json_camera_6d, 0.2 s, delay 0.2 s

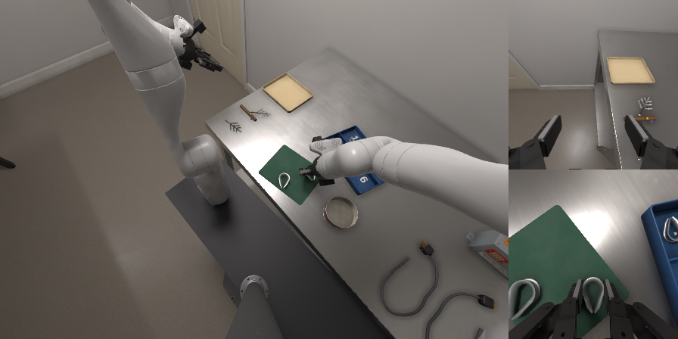R 202 4 724, -6 10 99, 98 -18 8, 30. L -153 -398 765, 62 -6 78, 58 70 -40, 85. Camera 685, 0 -43 -90
{"right": {"position": [0.202, 0.004, 0.724], "rotation": [-0.184, -0.979, 0.086, 0.981, -0.178, 0.081], "gripper": 0.030}, "left": {"position": [-0.153, -0.398, 0.765], "rotation": [0.525, -0.709, -0.471, 0.585, 0.703, -0.405], "gripper": 0.085}}

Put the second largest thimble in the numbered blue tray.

{"right": {"position": [0.203, 0.003, 0.721], "rotation": [-0.186, -0.979, 0.086, 0.980, -0.179, 0.084], "gripper": 0.000}, "left": {"position": [-0.153, -0.398, 0.765], "rotation": [0.525, -0.709, -0.471, 0.585, 0.703, -0.405], "gripper": 0.085}}
